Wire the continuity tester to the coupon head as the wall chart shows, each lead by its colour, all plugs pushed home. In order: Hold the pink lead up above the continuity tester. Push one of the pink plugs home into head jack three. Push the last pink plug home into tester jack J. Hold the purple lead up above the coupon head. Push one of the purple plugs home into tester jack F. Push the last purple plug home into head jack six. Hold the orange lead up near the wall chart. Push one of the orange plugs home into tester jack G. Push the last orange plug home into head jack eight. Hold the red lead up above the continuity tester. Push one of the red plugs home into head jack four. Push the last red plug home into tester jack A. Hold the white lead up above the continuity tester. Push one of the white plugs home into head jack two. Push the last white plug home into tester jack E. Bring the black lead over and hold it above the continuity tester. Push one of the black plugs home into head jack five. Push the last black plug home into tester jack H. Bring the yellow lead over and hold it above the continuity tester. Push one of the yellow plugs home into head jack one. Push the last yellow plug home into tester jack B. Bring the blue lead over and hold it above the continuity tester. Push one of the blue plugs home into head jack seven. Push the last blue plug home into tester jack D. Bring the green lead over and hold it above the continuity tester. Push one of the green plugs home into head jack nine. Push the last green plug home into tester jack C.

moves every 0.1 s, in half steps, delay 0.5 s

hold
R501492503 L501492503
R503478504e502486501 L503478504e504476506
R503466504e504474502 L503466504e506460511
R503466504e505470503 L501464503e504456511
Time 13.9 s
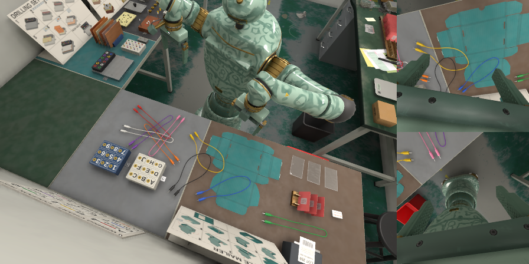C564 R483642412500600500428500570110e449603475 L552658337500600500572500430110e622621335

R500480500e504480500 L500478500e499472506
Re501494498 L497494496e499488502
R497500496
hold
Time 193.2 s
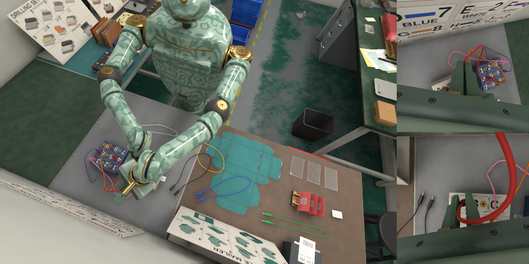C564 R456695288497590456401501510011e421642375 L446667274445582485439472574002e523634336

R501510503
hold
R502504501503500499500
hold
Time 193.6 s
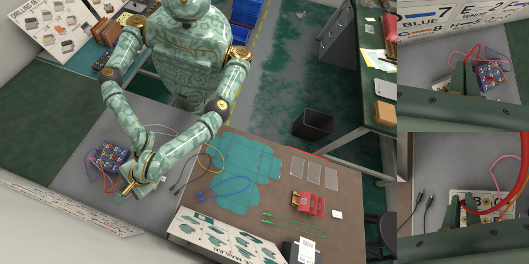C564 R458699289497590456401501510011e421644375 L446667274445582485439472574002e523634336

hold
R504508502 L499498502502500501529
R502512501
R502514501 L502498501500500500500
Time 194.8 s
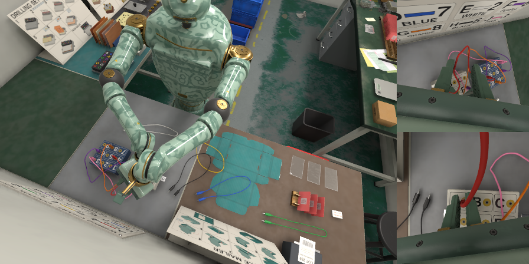C564 R458702289496589455401501510011e422646375 L446666274444582486439471574031e523634336

R504502502 L518466504
R504496502 L512480503
R504494502
R503492504
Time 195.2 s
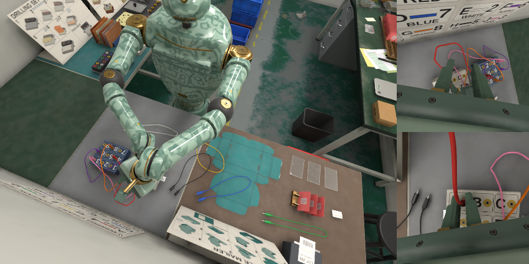C564 R458703289497589455401501510011e422646375 L449660275444582485439472574031e527631335

hold
hold
L501496503
hold
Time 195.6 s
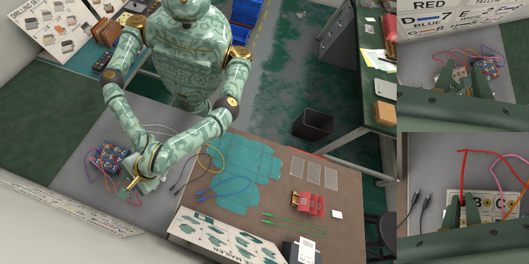C564 R458703289497590456401501510011e422646375 L452654276444582486439471574031e530628335

L501498503
hold
hold
hold
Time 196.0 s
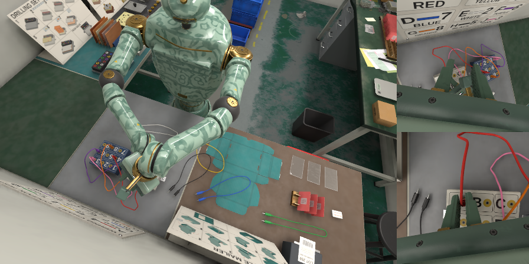C564 R458703289497590456401501510011e422645375 L452654275444582486439471574031e530628335

L502498505
hold
hold
hold
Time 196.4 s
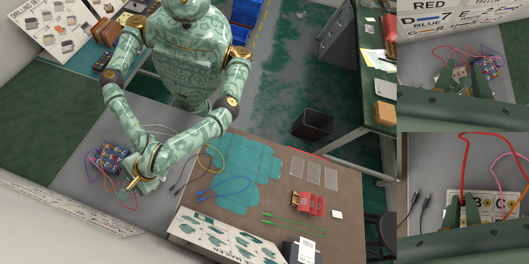C564 R458703289497590456401501510011e422645375 L452654275444582486439471574031e530628335

hold
hold
R503492504500500500510
hold
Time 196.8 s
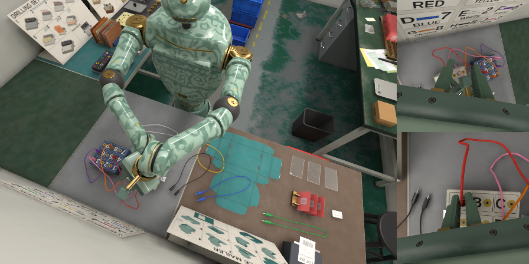C564 R458703289497590456401501510011e422645375 L452654276444582486439471574031e530628334

R500494504
R500478509 L502500505501498498500
R501456521 L505500513504492497500e516510494
R500432542 L513504535508478497500
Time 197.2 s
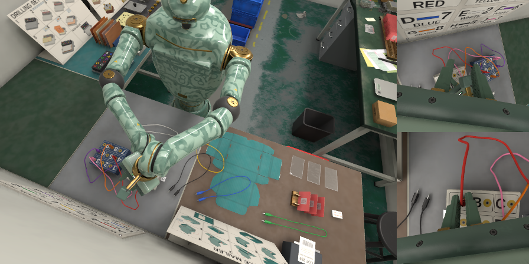C564 R458702289497590456401501510021e422645375 L452654276444582486439471574031e530628335

R495422562500502500500 L518514555513464495500
R464440572498508499500 L527520570517456492500
R430466575497512501500 L530524578519452491500
R407484576497516501500e405482553 L529528580519448491500
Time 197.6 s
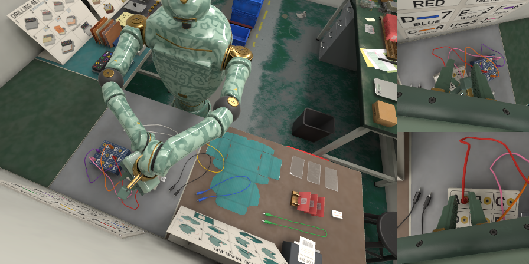C564 R458697291497590456401501510021e419642376 L452654277446583485437471572031e532629334

R399488574496518503500e408490561 L528528582519448491500
R397490573496520503500 L530526582520448490500
R397490573496520503500 L532526583522448490500
R395490573496520503500 L532526583522448490500
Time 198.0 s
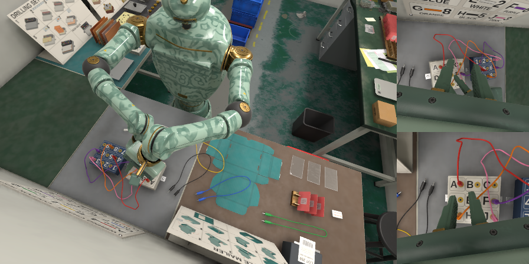C564 R453685304495589455401501514021e403631382 L457658288453586479419468550031e545632331

R395490573496520503500 L532526583520448490500
R395490574496520503500 L530526582520448490500
R395490574496520503500 L529526584520448490500
R397490573498520504500 L531526585522448490500
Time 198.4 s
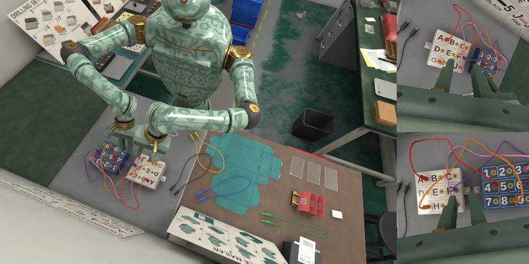C564 R432682319487587452404500527021e383629397 L463663306467591476406468510031e550631331

R397488573496520505500 L531526585522448490500e486520498
R397490573496518505500 L531524585520448490500e481526498
R395490574496518503500 L528524586520448490500e483528499
R395490574496520503500 L527528583519450491500
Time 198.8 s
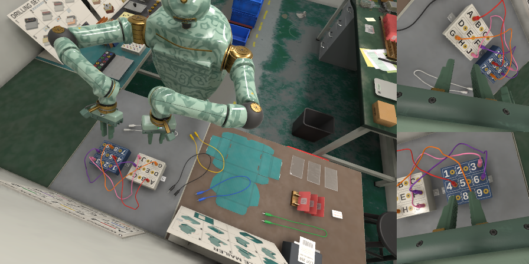C564 R406680336478584451409500542021e369628417 L470670325483596480410476464031e549631331

R397490573496520503500 L526538576519456491500
R401490571496520505500 L519560558514466493500
R405490566496518505500 L513580539509478495500
R424492553496514503500 L508594526505490498500
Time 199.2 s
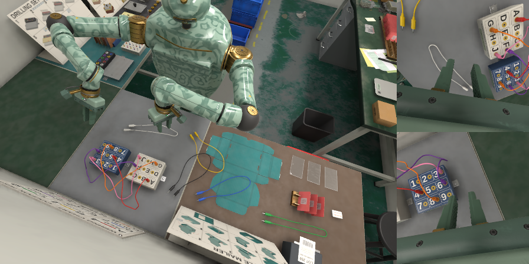C564 R386678350470582452415500552021e362631440 L475675341493599488427487433031e547637331

R447494537499510502500 L505598513
R474498519499506502500 L504580506
L503554504
R499500502 L501526503500500500500
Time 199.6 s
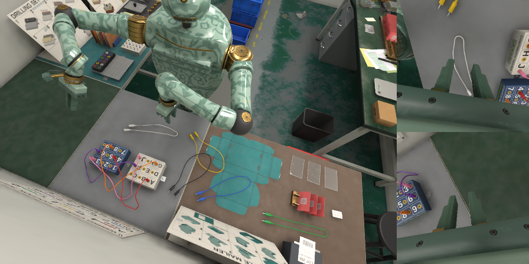C564 R365676365462580453423500563021e361637461 L480686355499600498450498414031e545649331

hold
hold
hold
hold
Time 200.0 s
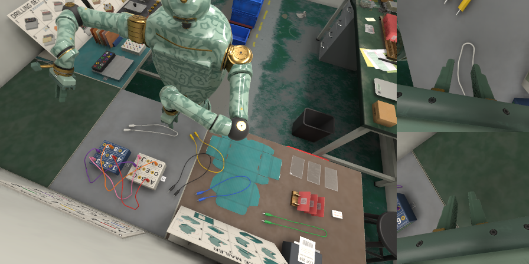C564 R355675372459579454426501568021e362639467 L481704358500600500452500412031e547660333

L501500498
L499500497
hold
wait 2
L495516506500502500482
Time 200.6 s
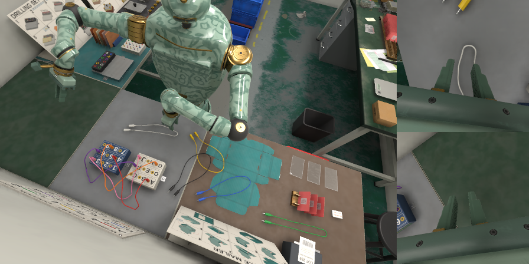C564 R355675372458579454427500568021e362639467 L481707358500600500452500412031e547661333

L490536511500504500500
L487548514500504500500
L488550512500504500500
L494542508
L498532504
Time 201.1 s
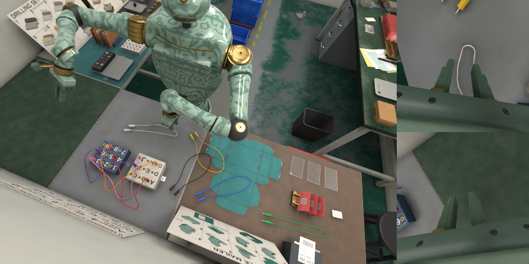C564 R355675372458579454427500568021e362639467 L480708358500600500452500413031e546661333

L499522502
L500516500
hold
hold
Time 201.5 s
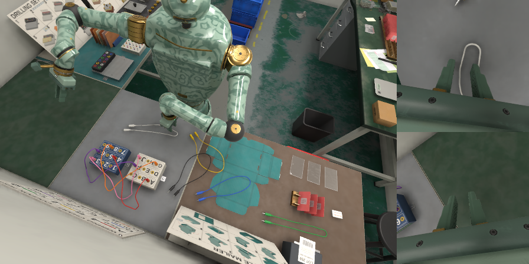C564 R355675372458579455427500568021e362639467 L478718360501600500449500414013e544667335

hold
L502502501500500500487
hold
hold
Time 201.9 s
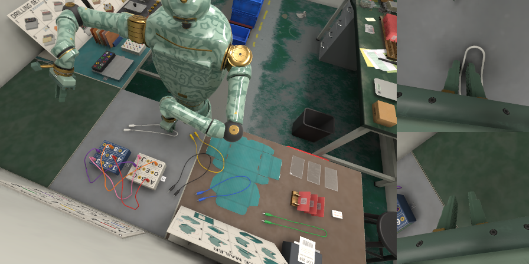C564 R355675372458579454427500568021e362639467 L478722360501600500449500414013e545670336

L500500500
hold
hold
L497478501499502502500
